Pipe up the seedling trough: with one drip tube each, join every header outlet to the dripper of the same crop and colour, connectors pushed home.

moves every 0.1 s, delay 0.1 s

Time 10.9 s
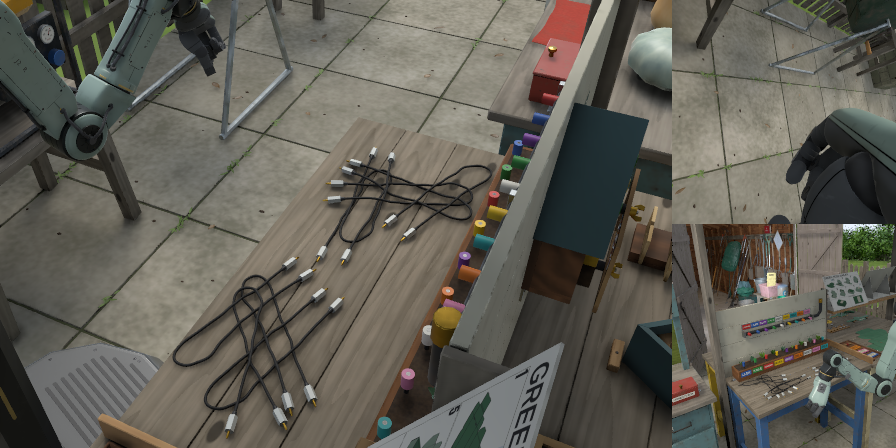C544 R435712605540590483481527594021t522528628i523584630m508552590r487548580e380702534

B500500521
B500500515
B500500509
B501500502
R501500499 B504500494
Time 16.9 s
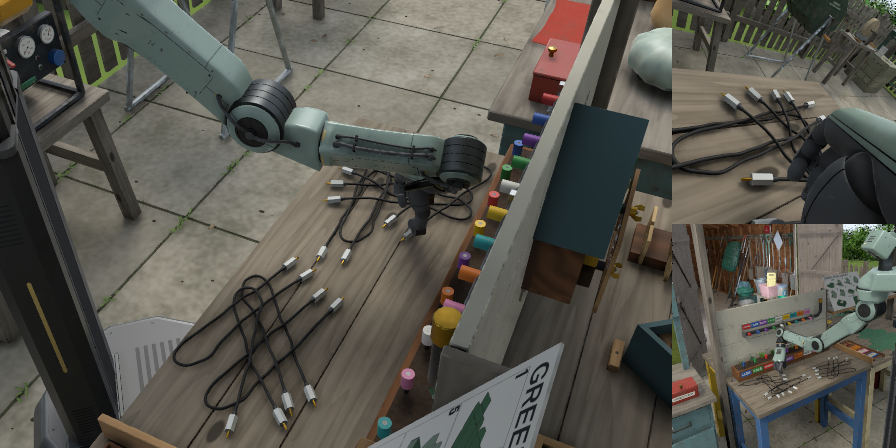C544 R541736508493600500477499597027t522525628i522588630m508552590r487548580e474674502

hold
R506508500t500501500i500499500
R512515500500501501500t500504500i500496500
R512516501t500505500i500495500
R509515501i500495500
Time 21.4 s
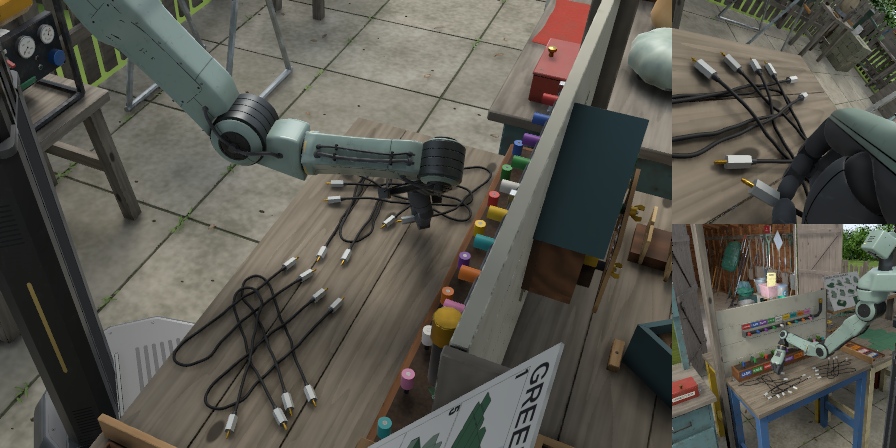C544 R547740511514599500494501600000t522544629i525562631m508554576r486551568e464684504

R494500507502507489500
R493498507502507489500
R492496507501507488500
R491493506501507488500
R491490506501507488500
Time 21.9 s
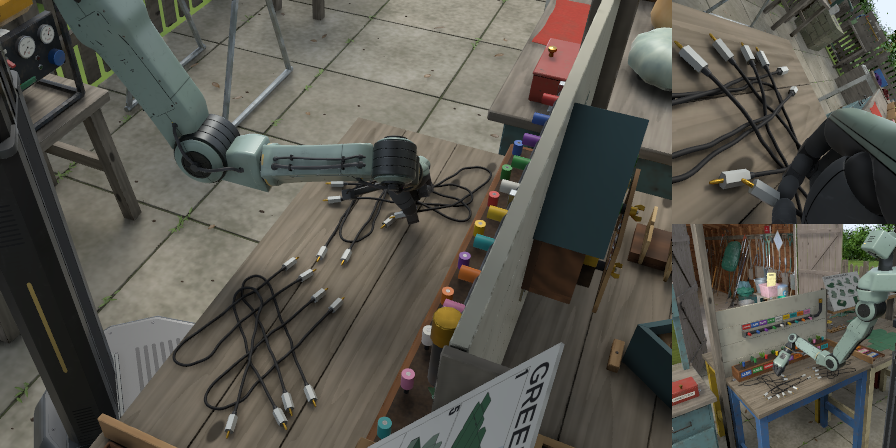C544 R544738515535594499507498600000t522544629i525562631m508554576r486551568e445697509

R493485504500506487500
R495480501498506486500
R497477500496506485500
R500475498495505485500
R511477493492504485500
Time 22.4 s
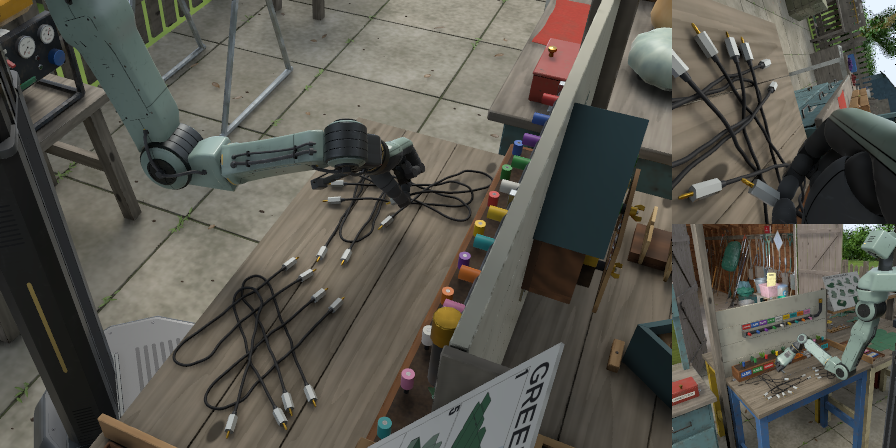C544 R543726515559580490518499598000t522544629i525562631m508554576r486551568e429704514

R522480489490504484500
R525482488489504484500
R524484489490505484500
R521485492492507483500
R518486494494508482500
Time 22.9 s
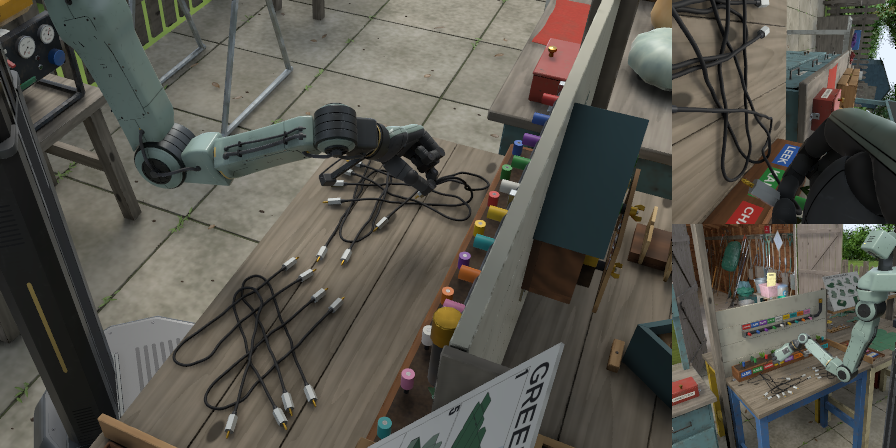C544 R556715508577556470529510595000t522545629i525562631m508554576r486551568e427704516

R518486495495508481500
R520486496496508481500
R521487495497508482500
R522486495497508482500
R523485496497509483500
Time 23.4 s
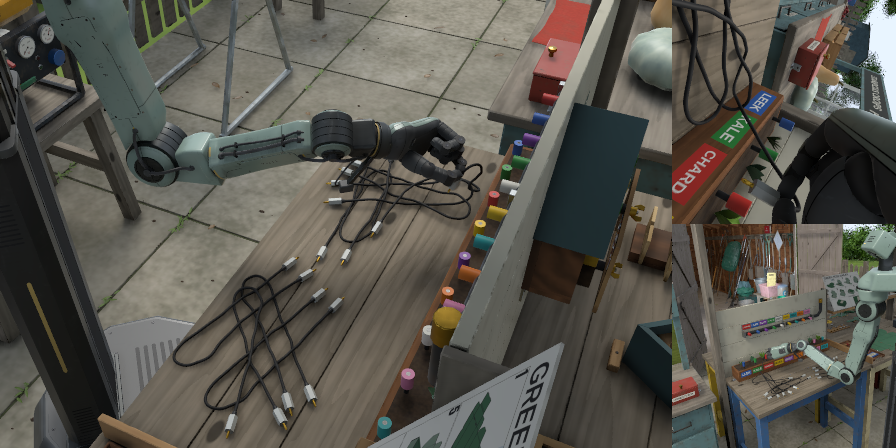C544 R568705505585525454546504589000t522545629i525562631m508554576r486551568e424705518

R523485497498509483500
R522486496499508485500
R521490496499506487500
R518495497499504490500
R514499498499504493500
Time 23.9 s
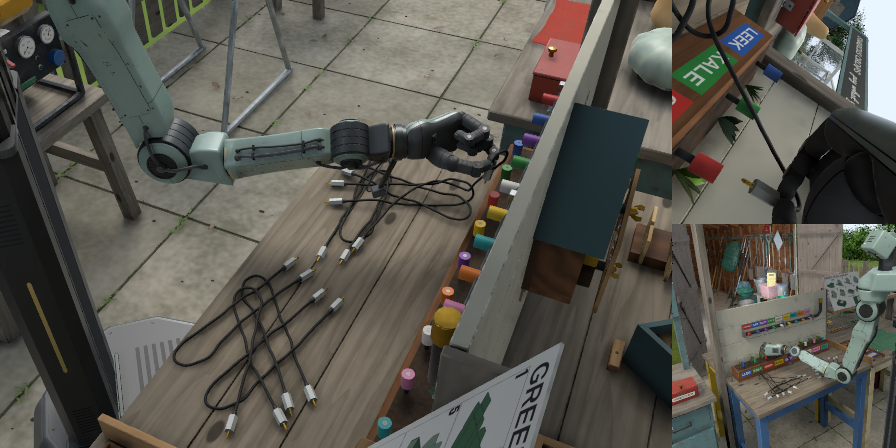C544 R579698502582502443557492582000t522545629i525562631m508554576r486551568e430704519

R510502498499503496500
R507503498499501498500
R504505497500500499500
R503506497
hold
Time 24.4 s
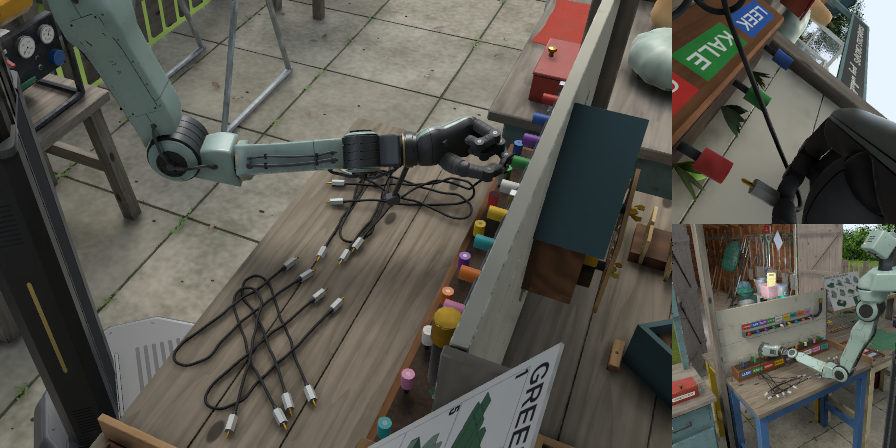C544 R583700500580498440559490580000t522545629i525562631m508554576r486551568e433703519

R500501500500501500500
hold
hold
hold
R498503500500500501500
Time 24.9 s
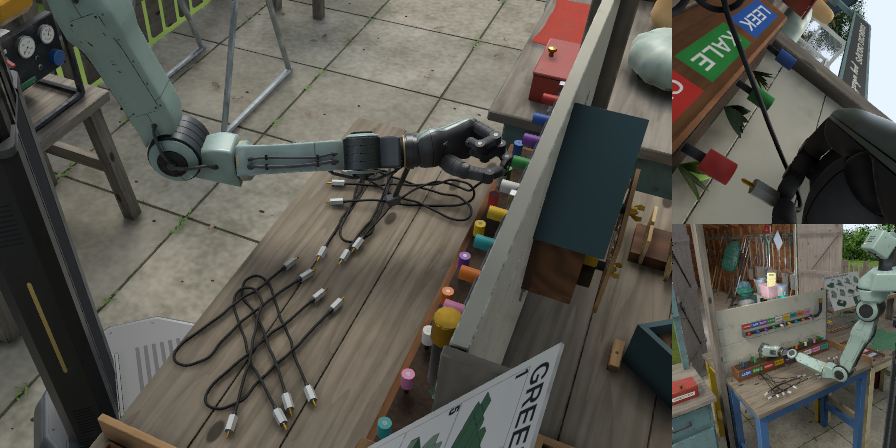C544 R583700500580498440560490579000t522545629i525562631m508554576r486551568e433703519

R496505500499500501500
R497503500499500501500
R499501500
hold
hold
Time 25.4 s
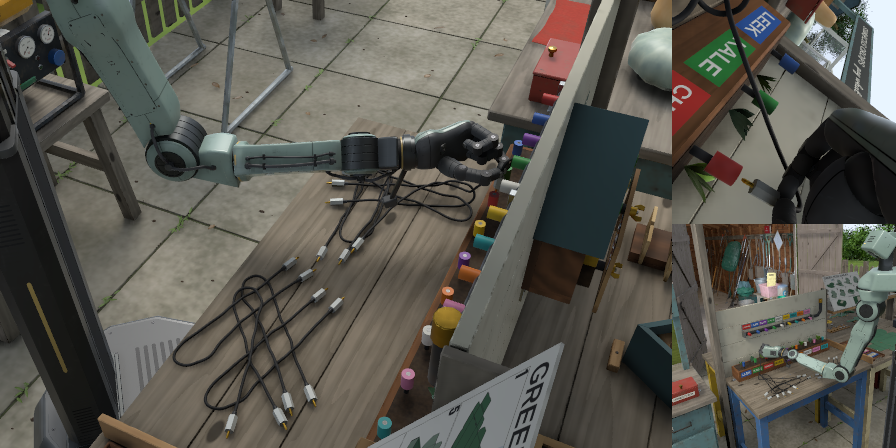C544 R582702500580499440560492580000t522545629i525562631m508554576r486551568e432703519

R499501500
R499502501
R499503501
R500504500
R500504500
